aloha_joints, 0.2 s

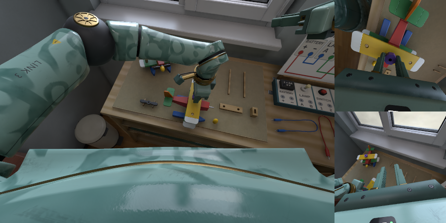R joints 103 87 -96 125 86 -45 -147, 491 -323 1180, 74 35 -57, 43 -90 -1, 24. L joints 85 -12 -107 73 -119 86 148, 389 -121 936, 0 0 -100, 100 -6 0, 29. Torso joints 406. Base. Camera 104 -1 1419, 41 0 -91, 0 -100 0
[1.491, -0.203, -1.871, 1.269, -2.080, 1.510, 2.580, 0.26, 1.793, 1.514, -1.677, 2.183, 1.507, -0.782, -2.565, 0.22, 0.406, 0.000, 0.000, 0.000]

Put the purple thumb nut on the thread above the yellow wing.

[1.487, -0.206, -1.874, 1.264, -2.082, 1.508, 2.581, 0.01, 1.793, 1.514, -1.677, 2.183, 1.507, -0.782, -2.565, 0.22, 0.405, 0.000, 0.000, 0.000]
